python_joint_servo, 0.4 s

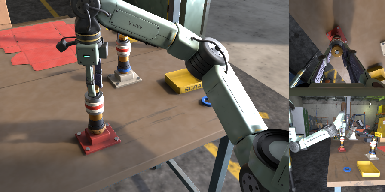R joints 38 112 -67 77 -71 115 12, 744 38 210, 0 0 -100, 58 -81 0, 32. Torso joints 565. Camera 214 524 687, 47 -66 -58, -80 -60 2
arm.servo_j([0.665, 1.956, -1.176, 1.349, -1.247, 2.016, 0.217])
arm.gripper.move(0.032)
torso.move(0.565)

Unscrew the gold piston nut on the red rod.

arm.servo_j([0.660, 1.952, -1.173, 1.346, -1.253, 2.019, -0.764])
arm.gripper.move(0.022)
